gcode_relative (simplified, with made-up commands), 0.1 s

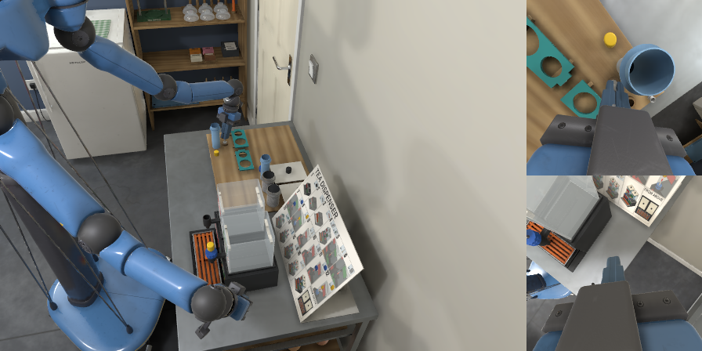R 684 -332 200, 24 52 -82, 91 -42 0, 0. L 451 522 57, -16 -27 -95, -87 50 0, 5. Base. Camera 785 -861 1194, -8 71 -70, 99 14 3

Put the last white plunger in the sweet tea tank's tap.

T1 G91 G1 X0.0 Y0.0 Z0.0 A0.0 B0.0 C0.0 S0.1
T2 G91 G1 X1.0 Y-0.2 Z4.8 A0.0 B0.0 C1.7 S5.8
